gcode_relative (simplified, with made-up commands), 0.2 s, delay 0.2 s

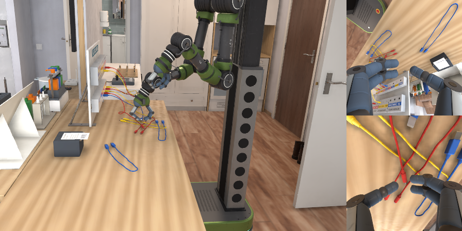R 469 86 840, -5 8 -100, -97 -26 3, 21, tips 0 -20 129, 12 19 130, -12 18 131. L 421 367 1095, 22 -26 -94, 76 65 0, 21, tips 0 19 130, 12 -19 131, -12 -19 131. Base. Camera 529 1759 1429, -13 -94 -31, -99 12 5

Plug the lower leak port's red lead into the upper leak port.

T1 G91 G1 X-5.1 Y7.1 Z-5.8 A2.2 B3.9 C1.1 S16.0
T1 M100 (thumb) 0.0 4.7 -2.6
T1 M100 (index) 0.0 -2.9 -1.1
T1 M100 (middle) 0.0 -3.9 -1.9
T2 G91 G1 X0.0 Y0.0 Z0.0 A0.0 B0.0 C0.0 S20.8
